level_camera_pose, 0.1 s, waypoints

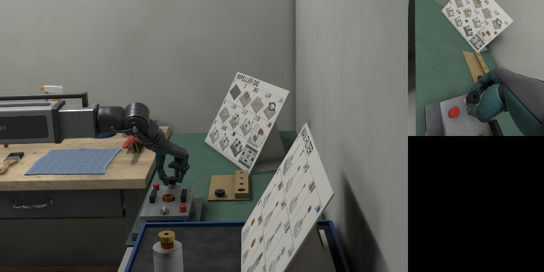R -116 582 1570, 0 100 0, 79 0 61, 24, tips 14 27 122, 25 67 123, 6 66 124, -8 29 66, -17 31 57. Base. Camera 1573, -1 28 96, 100 4 0
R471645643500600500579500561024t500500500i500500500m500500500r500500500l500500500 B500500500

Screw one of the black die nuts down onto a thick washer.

R471645643500600499598500519009t502503499i500498500m500498500r500500499l501500501
